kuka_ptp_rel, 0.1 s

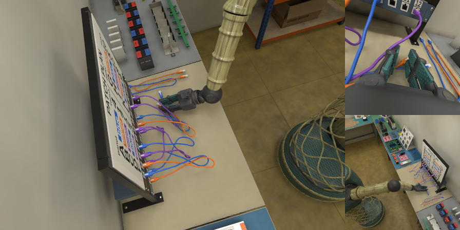R joints 120 33 10 102 13 57 148, 883 -494 855, 83 -42 -37, -44 -90 3, 25. Torso joints 620. Base. Camera 981 39 1757, -11 -46 -88, -89 43 -12

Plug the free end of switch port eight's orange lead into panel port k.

PTP_REL {A1 -0.23, A2 -0.65, A3 0.33, A4 -0.38, A5 2.76, A6 0.64, A7 -0.49}
